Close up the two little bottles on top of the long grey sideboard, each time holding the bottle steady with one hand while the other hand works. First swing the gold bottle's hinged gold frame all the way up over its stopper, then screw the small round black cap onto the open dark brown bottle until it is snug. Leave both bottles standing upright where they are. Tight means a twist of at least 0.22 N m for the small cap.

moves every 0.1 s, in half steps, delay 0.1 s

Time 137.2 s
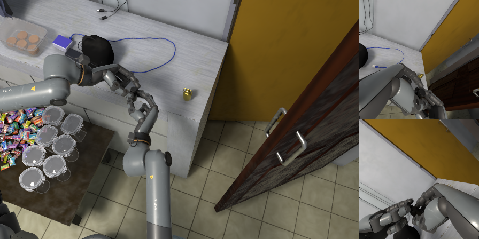C564 R475719377443503582582511556015t516531623i525562625m506563625r486543557e493717237 L474712378578544455471462412014t517475624i525433625m506456575r487460566e346698344

Lt500495500i500505500
Li500505500
Lt500496500i500506500
Lt500496500i500506500
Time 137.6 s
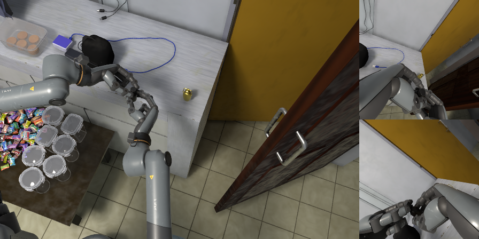C564 R475719377443503582582511556015t516531623i525562625m506563625r486543557e493717237 L473712378578544455471462412007t517470624i525437625m506456575r487460566e346699344

Lt500496500i500501500
Lt500498500i500504499
Lt501494498i500509497m500500498r500500499
Lt501489496i499514495m500500497r500500497
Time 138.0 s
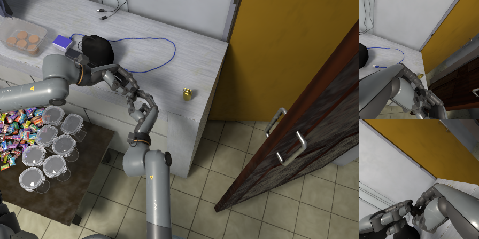C564 R475719377443503582582511556015t515531623i525562625m506563625r486543557e493717237 L473712378578544455471462412004t517469624i525439625m506456574r487460566e346699344

Rt511549471m500476487 Lt502488496i499514495
Lt502487496i499514495m500500497r500500497
Lm500500497r500500497
Lm500500497
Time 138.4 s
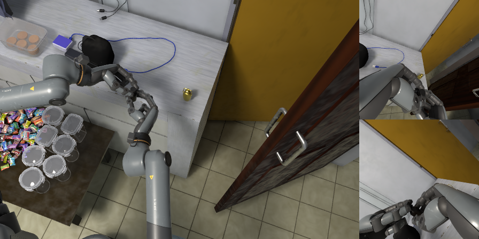C564 R475719377443503582582511556015t517530623i525562625m506562625r486543557e493717237 L473712378578544455471462412002t516467623i525440625m506456570r487460562e346699344

Lm500500497r500500497
hold
Lm500500497r500500497
hold
Lt502491498i499511497r500499499
Lt501497499i500504499m500500501r500500501
Lt500501500i500499500
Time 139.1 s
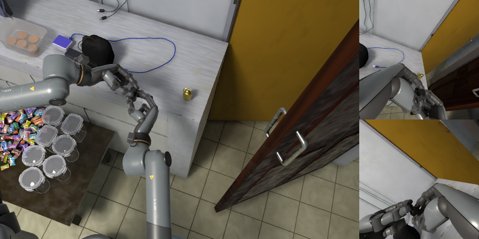C564 R475719377443503582582511556015t517530623i525562625m506562625r486543557e493717237 L473712378578544455471462412003t516468623i525440625m506456566r487459558e346699344

Lt500501500
Lt500502500i500499500m500500501
Lt500503500i500498500
Li500499499
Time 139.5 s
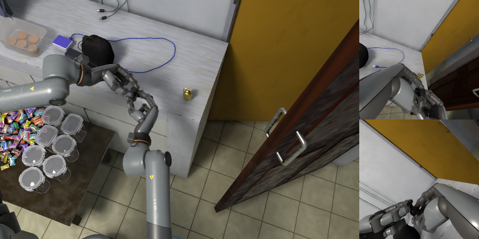C564 R475719377443503582582511556015t517530624i525562625m506562625r486543557e493717237 L473712378577544455471462412006t516469623i525437626m506456567r487460559e346699344

Lt500500499i500499499
Lt500499500
L497498500
hold
